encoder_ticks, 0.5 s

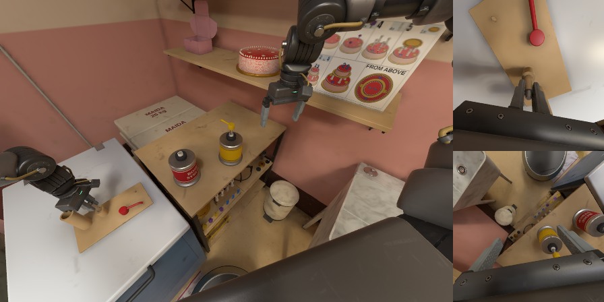R joints 139 38 -126 110 -75 34 154, 481 -314 414, 0 0 -100, 0 100 0, 110. L joints 95 45 -127 83 -57 7 -153, 542 433 96, 0 0 -100, -98 20 0, 15. Torso joints 881. Camera 127 -23 707, 66 -20 -73, -29 -96 0
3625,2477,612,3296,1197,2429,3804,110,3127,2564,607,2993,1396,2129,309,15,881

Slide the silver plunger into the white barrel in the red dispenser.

3626,2479,612,3298,1197,2429,3805,110,3178,2578,614,3030,1351,2140,320,0,881
